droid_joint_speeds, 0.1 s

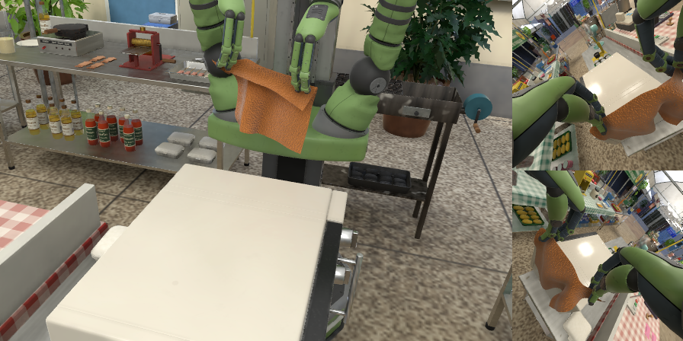R joints -30 12 4 99 -37 48 18, 572 -59 489, 7 -14 -99, 90 44 0, 1, tips 15 30 146, 24 46 145, 6 45 144. L joints -59 10 -34 105 -35 43 38, 572 106 462, 1 0 -100, -100 5 -1, 1, tips 14 -30 146, 24 -45 145, 6 -46 144. Torso joints 501. Camera 1397 217 722, -85 -20 -48, -26 97 5

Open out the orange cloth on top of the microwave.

[0.00, 0.00, 0.00, 0.00, 0.00, 0.00, 0.00, 1.00, 0.000, 0.000, 0.000, 0.000, 0.000, 0.000, 0.000, 0.000, 0.000, 0.00, 0.00, 0.00, 0.00, 0.00, 0.00, 0.00, 1.00, 0.000, 0.000, 0.000, 0.000, 0.000, 0.000, 0.000, 0.000, 0.000, 0.000]
